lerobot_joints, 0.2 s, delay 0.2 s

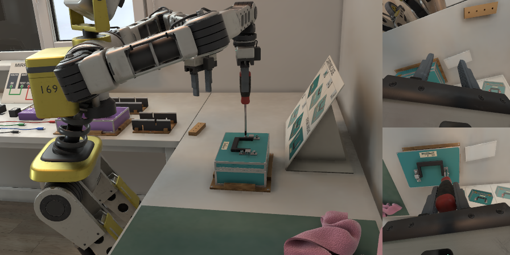R joints 105 4 -93 73 -74 92 -105, 459 39 248, -1 0 -100, 10 99 0, 29. L joints 107 57 -99 127 101 -89 24, 341 201 201, 0 0 -100, 71 71 0, 52. Torso joints 349. Base. Camera 281 -1114 552, 1 94 -34, 100 -3 -6
{"right_j1.pos": 105.3, "right_j2.pos": 4.0, "right_j3.pos": -93.5, "right_j4.pos": 72.8, "right_j5.pos": -74.3, "right_j6.pos": 92.2, "right_j7.pos": -105.4, "right_grip.pos": 26, "left_j1.pos": 106.9, "left_j2.pos": 57.4, "left_j3.pos": -98.7, "left_j4.pos": 127.4, "left_j5.pos": 100.5, "left_j6.pos": -89.2, "left_j7.pos": 24.2, "left_grip.pos": 47, "t1.pos": 348.8, "forward.pos": 0.0, "left.pos": 0.0, "turn_left.pos": 0.0}

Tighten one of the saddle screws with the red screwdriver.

{"right_j1.pos": 104.1, "right_j2.pos": 3.8, "right_j3.pos": -93.2, "right_j4.pos": 72.7, "right_j5.pos": -75.3, "right_j6.pos": 92.4, "right_j7.pos": -110.6, "right_grip.pos": 0, "left_j1.pos": 106.9, "left_j2.pos": 57.4, "left_j3.pos": -98.7, "left_j4.pos": 127.3, "left_j5.pos": 100.5, "left_j6.pos": -89.2, "left_j7.pos": 24.1, "left_grip.pos": 47, "t1.pos": 348.9, "forward.pos": -0.2, "left.pos": 0.0, "turn_left.pos": 0.0}
